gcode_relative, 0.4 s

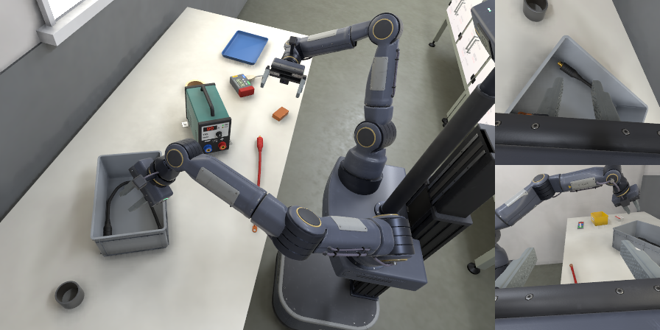R 418 -220 305, 14 99 -7, 99 -14 1, 110. L 764 242 214, 63 22 -75, 68 -61 39, 36. Camera 464 674 972, 1 -63 -77, -98 -15 11

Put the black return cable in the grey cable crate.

T2 G91 G1 X-30.0 Y-0.4 Z21.8 A9.3 B3.9 C-11.3 S36.5
